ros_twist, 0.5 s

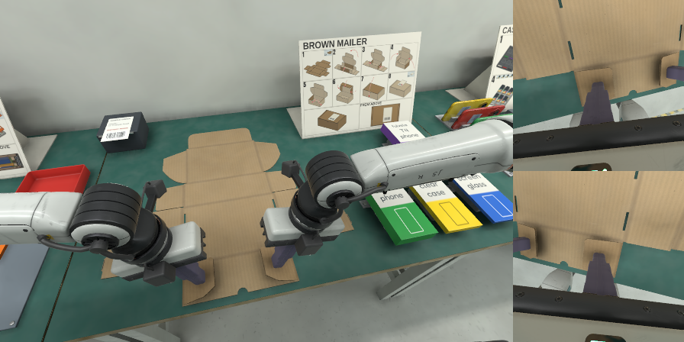R 328 -81 30, -1 22 -98, 7 -97 -22, 0. L 317 86 30, 2 -22 -98, 6 -97 22, 0. Base. Camera 149 -11 518, 66 -9 -74, -13 -99 0

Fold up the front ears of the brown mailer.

right_twist: {linear: {x: 0.074, y: -0.077, z: 0.136}, angular: {x: -0.40, y: -0.03, z: 0.00}}
right_gripper: {position: 0.000}
left_twist: {linear: {x: 0.064, y: 0.085, z: 0.136}, angular: {x: 0.40, y: 0.03, z: 0.00}}
left_gripper: {position: 0.000}
cmd_vel: {linear: {x: 0.000, y: 0.000}, angular: {z: 0.000}}
